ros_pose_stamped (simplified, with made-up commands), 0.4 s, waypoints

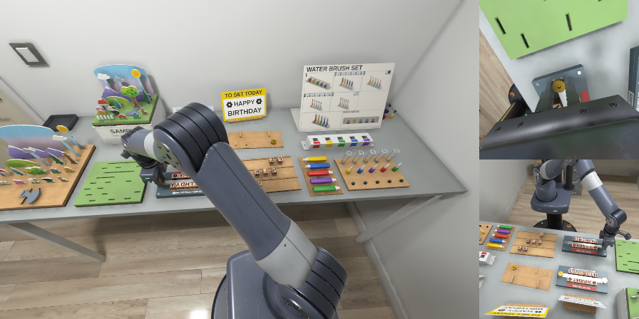R 443 422 41, 0 0 -100, 100 -2 0, 24. Base. Camera 17 150 685, 62 -5 -78, -7 -100 0
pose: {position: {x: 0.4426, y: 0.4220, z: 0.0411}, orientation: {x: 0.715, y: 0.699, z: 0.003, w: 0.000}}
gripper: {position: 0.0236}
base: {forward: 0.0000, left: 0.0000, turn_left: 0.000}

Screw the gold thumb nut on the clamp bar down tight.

pose: {position: {x: 0.4429, y: 0.4206, z: 0.0412}, orientation: {x: 0.683, y: 0.730, z: 0.003, w: 0.000}}
gripper: {position: 0.0385}
